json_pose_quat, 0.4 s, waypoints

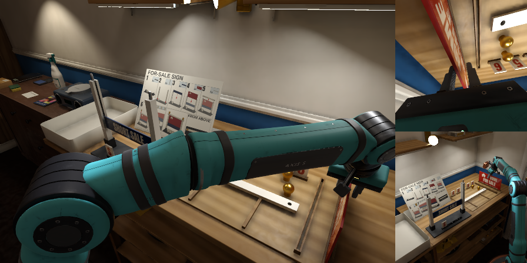R 796 -440 127, 36 3 -93, -10 100 0, 26. Base. Camera 202 -448 600, 64 57 -52, 65 -76 -4
{"arm": {"position": [0.796, -0.440, 0.127], "rotation": [0.182, -0.048, 0.982, 0.008], "gripper": 0.026}, "base": [0.000, 0.000, 0.000]}

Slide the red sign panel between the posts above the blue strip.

{"arm": {"position": [0.796, -0.440, 0.106], "rotation": [0.179, -0.051, 0.982, 0.008]}}
